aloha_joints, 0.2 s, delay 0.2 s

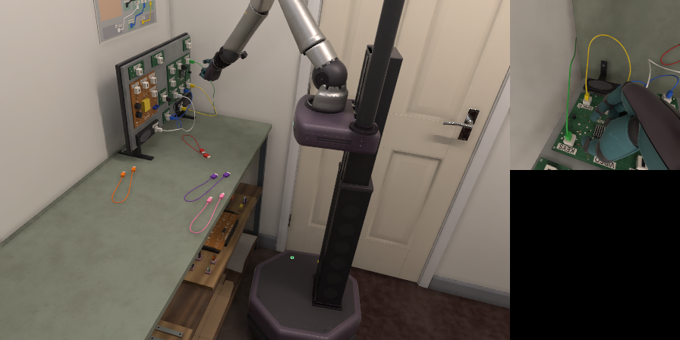R joints 28 43 -3 101 -146 18 -23, 586 -374 1141, 73 -69 0, -1 0 -100, 14, tips 15 26 124, 15 66 125, 6 43 74, -10 40 66, -21 39 60. Torso joints 865. Base. Camera 144 1252 1667, 9 -84 -53, -99 -15 7
[0.486, 0.742, -0.044, 1.767, -2.554, 0.323, -0.398, 0.14, 0.015, 0.026, 0.124, 0.015, 0.066, 0.125, 0.006, 0.043, 0.074, -0.010, 0.040, 0.066, -0.021, 0.039, 0.060, 0.865, 0.000, 0.000, 0.000]

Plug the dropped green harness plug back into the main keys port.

[0.463, 0.871, -0.121, 1.527, -2.485, 0.194, -0.449, 0.14, 0.015, 0.026, 0.124, 0.015, 0.066, 0.125, 0.006, 0.044, 0.075, -0.010, 0.040, 0.066, -0.021, 0.039, 0.060, 0.865, 0.000, 0.000, 0.000]
